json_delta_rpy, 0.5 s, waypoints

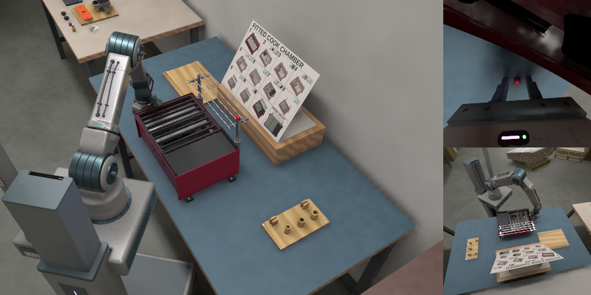R 592 59 15, -1 0 -100, -95 31 1, 37. Base. Camera -607 -519 1252, 66 14 -74, 20 -98 0

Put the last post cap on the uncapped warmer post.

{"arm": {"position": {"x": -0.1, "y": 0.1, "z": 1.0}, "grip": 0.00}}
